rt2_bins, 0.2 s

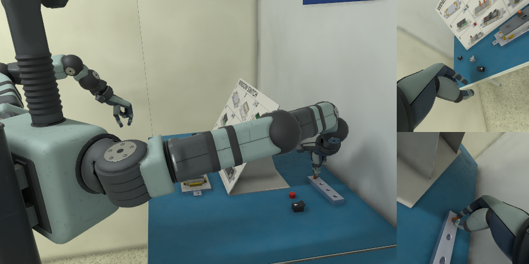R 640 -391 34, 1 0 -100, 87 49 1, 0, tips 12 31 105, 13 47 106, 6 37 57, -8 34 51. L 461 254 149, 0 0 -100, -94 35 0, 8, tips 13 -25 105, 13 -54 106, 5 -36 62, -8 -34 55. Base. Camera -273 -647 517, 74 57 -35, 59 -80 -6

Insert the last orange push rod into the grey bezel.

0 128 128 139 128 128 128 254 128 128 128 128 128 128 128 128 127 128 128 128 128 128 128 128 128 128 229 128 128 128 128 128 128 128 128 128 128 128 128 128 128 128
